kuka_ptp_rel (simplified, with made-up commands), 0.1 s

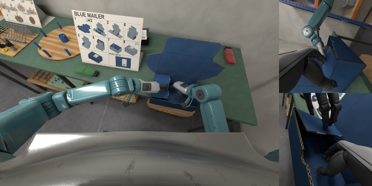R joints -4 14 -3 122 21 -75 -11, 391 -211 818, -1 0 -100, 92 38 0, 29, tips 15 25 124, 21 69 126, 4 69 125. L joints 46 26 -76 110 33 -31 -24, 397 -86 894, 52 -36 -78, 17 93 -31, 72, tips 15 -4 124, 20 -92 125, 4 -89 126. Torso joints 333. Base. Head 0 63. Camera 120 1 1369, 45 0 -89, 0 -100 0

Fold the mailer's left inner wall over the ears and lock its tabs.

R: PTP_REL {A1 0.02, A2 0.02, A3 0.02, A4 -0.05, A5 0.05, A6 0.02, A7 -0.02}
R: GRIP(33.6)
L: PTP_REL {A1 2.44, A2 -1.85, A3 -1.89, A4 -3.31, A5 2.90, A6 0.27, A7 -1.43}
L: GRIP(62.8)
L: SET_thumb({thumb_x 0.0, thumb_y -1.0, thumb_z 0.0})
L: SET_index({index_x -0.1, index_y 1.2, index_z -0.1})
L: SET_middle({middle_x 0.0, middle_y 1.0, middle_z 0.0})
